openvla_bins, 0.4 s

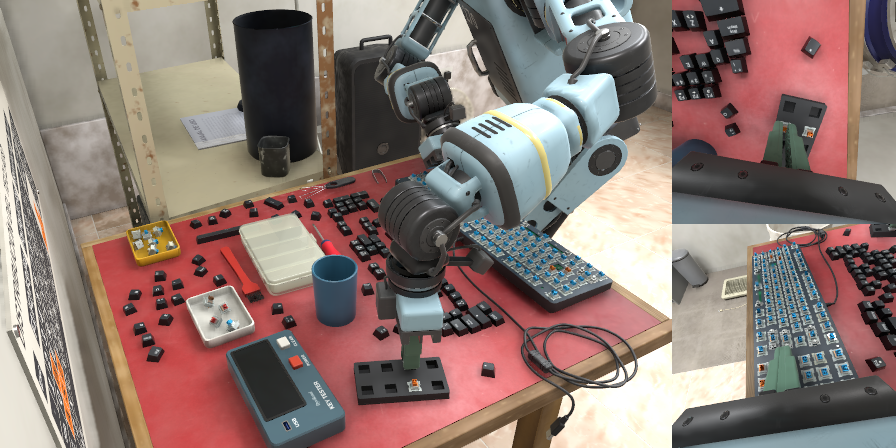R 252 -56 1117, 33 92 -23, -89 22 -40, 0. L 97 171 777, 3 84 54, 6 54 -84, 6. Base. Camera 1346, -2 -84 -54

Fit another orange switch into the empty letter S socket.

128 128 128 128 128 128 0 134 107 121 127 125 127 0 128 128 128
